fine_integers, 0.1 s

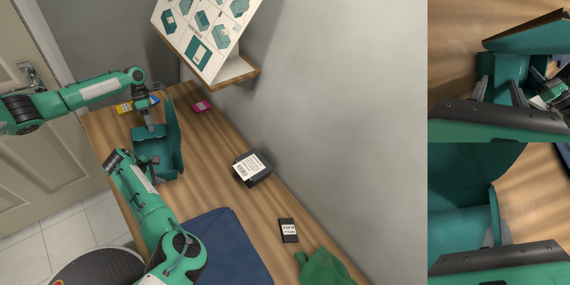R 492 144 24, 53 -22 -82, -37 -93 2, 9. L 576 344 79, -9 -59 -80, -43 -71 56, 45. Base. Camera 330 -204 803, 46 37 -81, 75 -64 13
49151,14358,2359,28317,-5332,8819,914,57616,34401,7860,24359,-5907,738,4520,0,0,0

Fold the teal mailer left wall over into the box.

49179,14251,1597,28167,-5166,9226,0,57360,33847,6952,26103,-6426,2759,4220,-2,-9,-1
